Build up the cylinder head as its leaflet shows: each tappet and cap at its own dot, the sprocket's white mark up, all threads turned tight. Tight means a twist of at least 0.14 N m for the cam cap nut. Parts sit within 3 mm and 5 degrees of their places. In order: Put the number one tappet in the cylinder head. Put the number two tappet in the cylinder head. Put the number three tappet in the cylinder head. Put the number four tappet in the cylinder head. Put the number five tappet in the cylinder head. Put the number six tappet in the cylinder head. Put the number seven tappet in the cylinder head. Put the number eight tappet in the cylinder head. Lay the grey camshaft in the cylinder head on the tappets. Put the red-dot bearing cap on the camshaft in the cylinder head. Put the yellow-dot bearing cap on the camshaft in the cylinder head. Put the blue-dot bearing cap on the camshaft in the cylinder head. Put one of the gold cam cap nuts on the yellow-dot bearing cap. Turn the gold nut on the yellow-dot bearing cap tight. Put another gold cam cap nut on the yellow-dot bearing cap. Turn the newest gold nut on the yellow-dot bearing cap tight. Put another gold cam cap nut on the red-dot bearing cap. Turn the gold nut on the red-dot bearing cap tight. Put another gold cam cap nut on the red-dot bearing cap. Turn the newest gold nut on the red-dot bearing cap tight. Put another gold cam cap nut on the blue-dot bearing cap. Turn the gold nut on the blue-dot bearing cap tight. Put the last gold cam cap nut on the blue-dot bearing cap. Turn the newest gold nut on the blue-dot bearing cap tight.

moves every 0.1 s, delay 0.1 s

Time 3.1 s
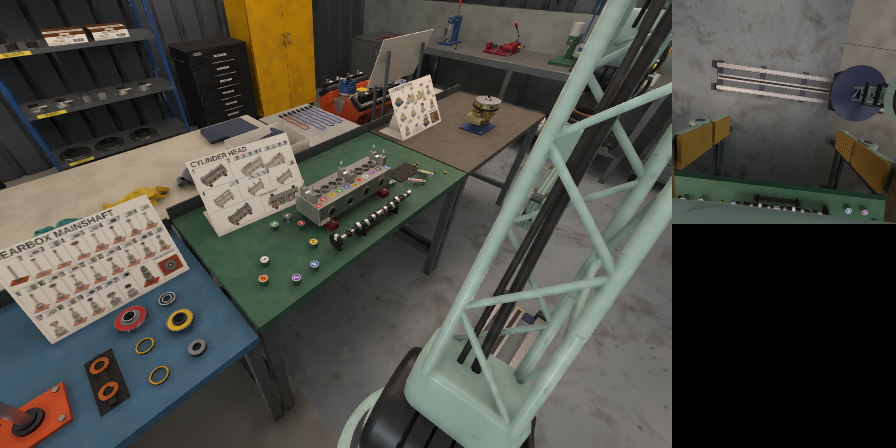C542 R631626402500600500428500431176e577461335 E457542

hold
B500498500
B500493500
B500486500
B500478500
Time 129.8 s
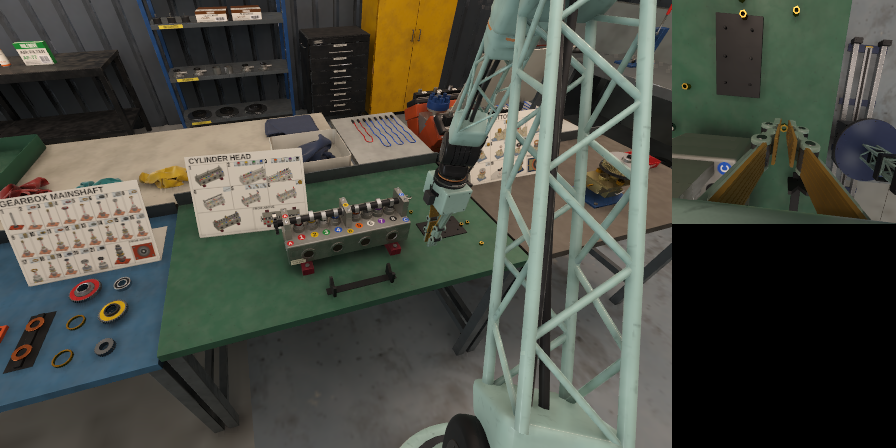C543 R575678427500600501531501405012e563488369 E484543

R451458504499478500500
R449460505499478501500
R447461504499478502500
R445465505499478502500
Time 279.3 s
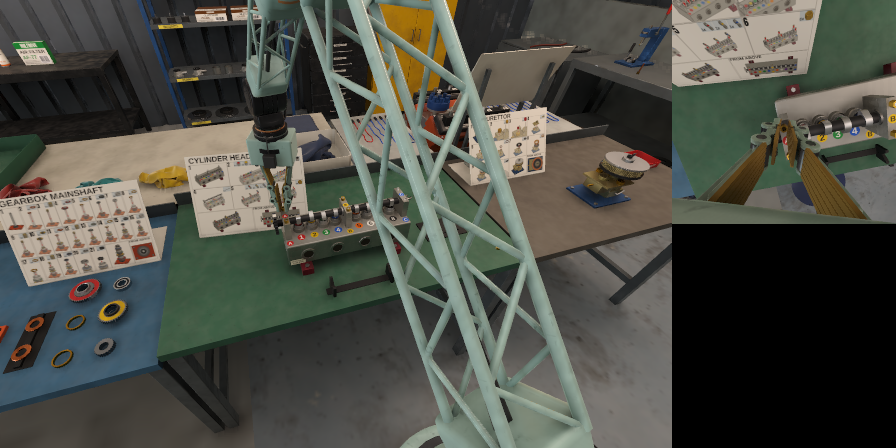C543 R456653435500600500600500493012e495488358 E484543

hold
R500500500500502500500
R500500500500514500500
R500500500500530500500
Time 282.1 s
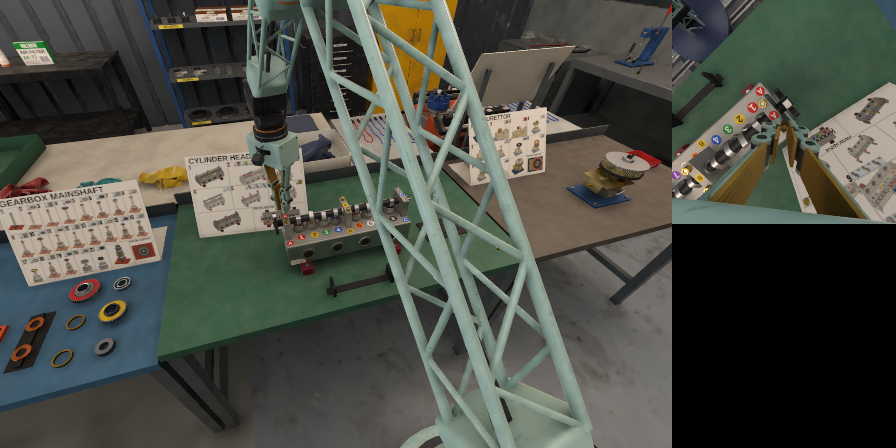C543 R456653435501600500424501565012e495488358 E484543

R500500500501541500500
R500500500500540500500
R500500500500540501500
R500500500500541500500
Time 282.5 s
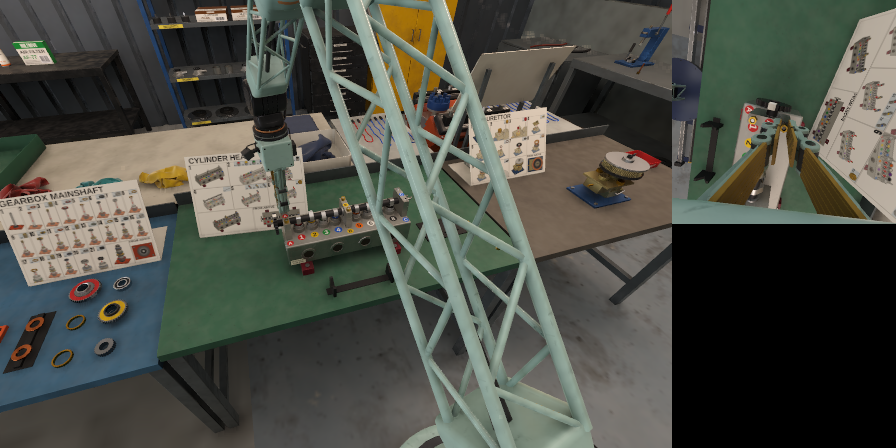C543 R456653435500600500476500597012e495488358 E484543

R500500500500541500500
R500500500500541500500
R500500500501541500500
R500500500500540500500
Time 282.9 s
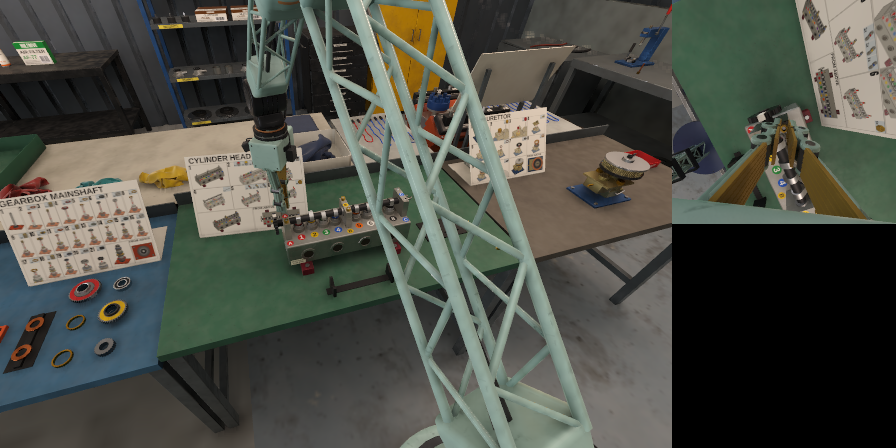C543 R456653435500600500530500595012e495488358 E484543

R500500500500527500500
hold
R500500500501502500500
hold
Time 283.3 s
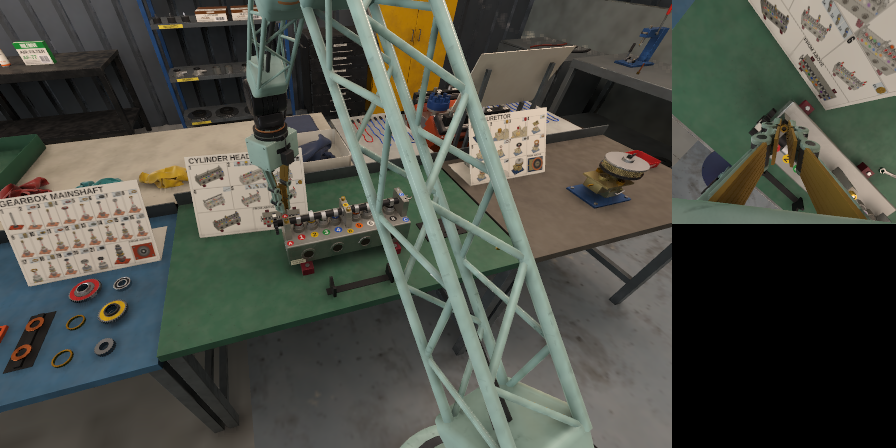C543 R456653435500600500558500581012e495488358 E484543

hold
R500500500500499500510
R500500500500499500507
hold
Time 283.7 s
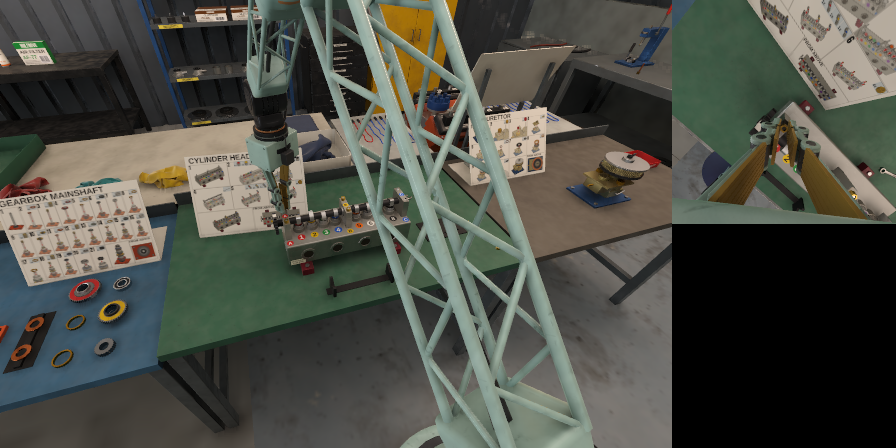C543 R456653435500600500558500581022e495488358 E484543

hold
R500500500500499500500
R500500500500486500500
R500500500500470500500
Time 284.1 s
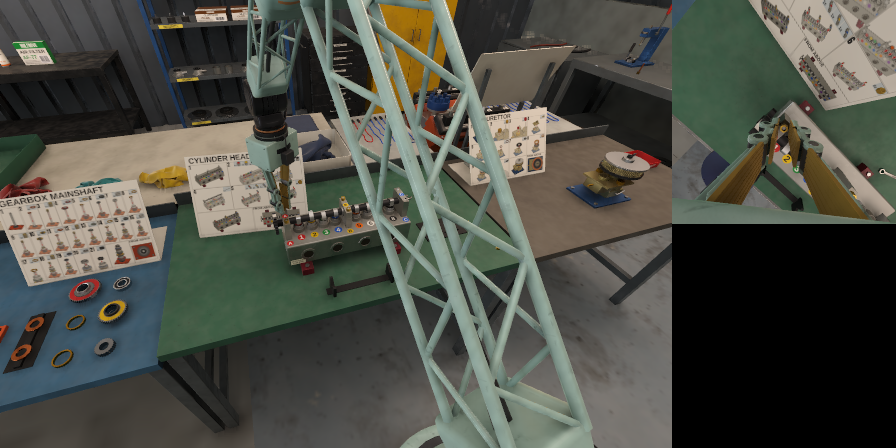C543 R456653435500600500551500586019e495488358 E484543

R500500500500461500500
R500500500500459500500
R500500500500459500500
R500500500500458500500
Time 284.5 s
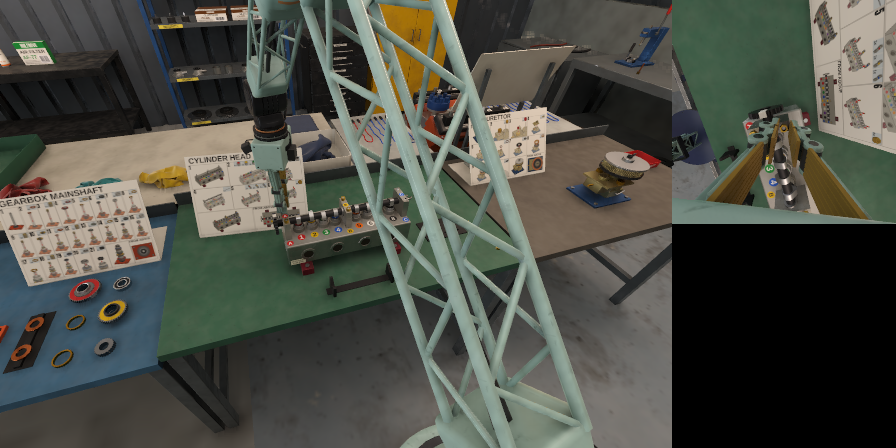C543 R456653435500600500493500600019e495488358 E484543

R500500500500459500500
R500500500500459500500
R500500500500459500500
R500500500500459500500
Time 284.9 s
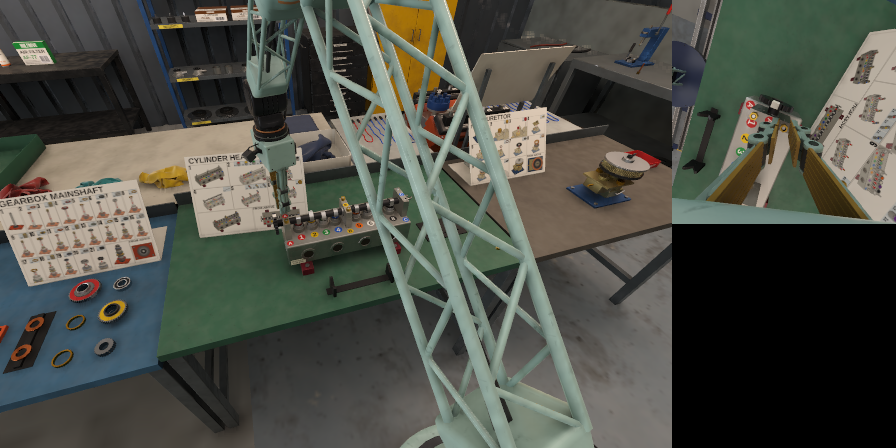C543 R456653435500600500442500582019e495488358 E484543

R500500500500459500500
R500500500500459500500
R500500500500459500500
R500500500500459500500
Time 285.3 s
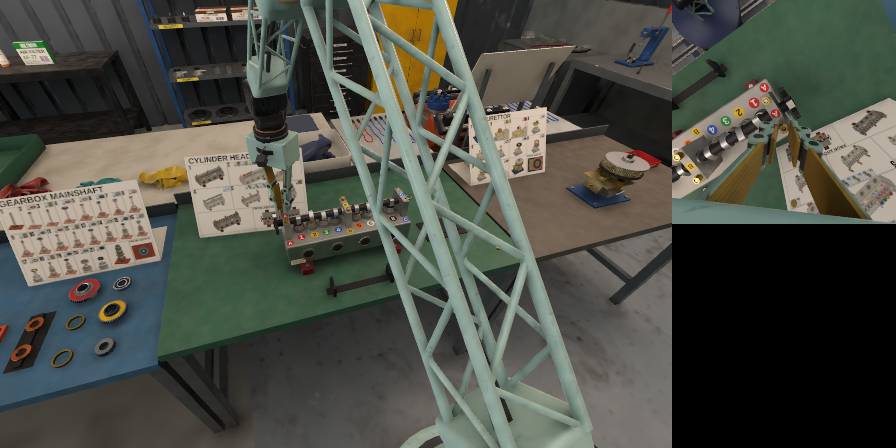C543 R456653435500600500406500533019e495488358 E484543

R500500500500459500500
R500500500500459500500
R500500500500459500500
R500500500500459500500
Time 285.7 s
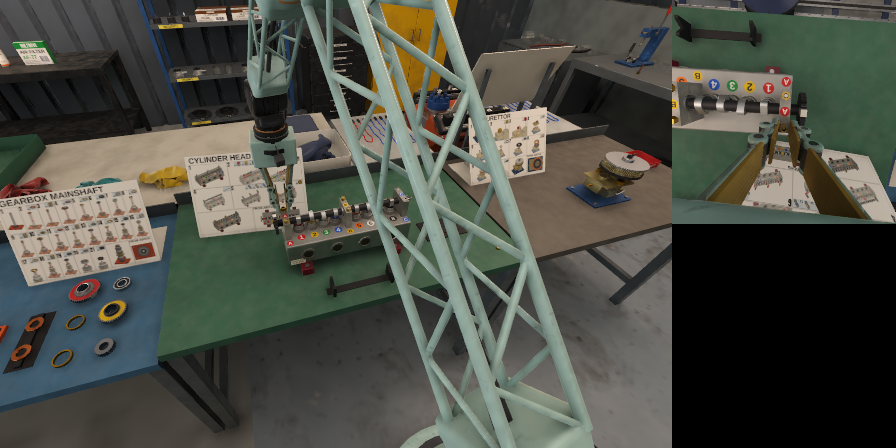C543 R456653435500600500407500464019e495488358 E484543

R500500500500459500500
R500500500500459500500
R500500500500459500500
R500500500500459500500
